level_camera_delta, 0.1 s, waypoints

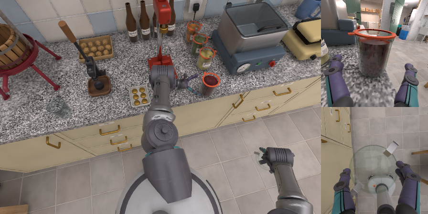R 431 692 105, 36 93 9, 26 0 -97, 78, tips 0 -48 97, 8 41 97, -8 41 97. L 191 697 475, 99 13 0, 0 1 -100, 83, tips 0 58 92, 8 -57 92, -8 -57 92. Camera 762, 0 89 45, 100 0 0

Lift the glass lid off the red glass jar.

R500499499500500500485t500528504i500477501m500478500 L491492501500500498500t500499500i500500500m500500500
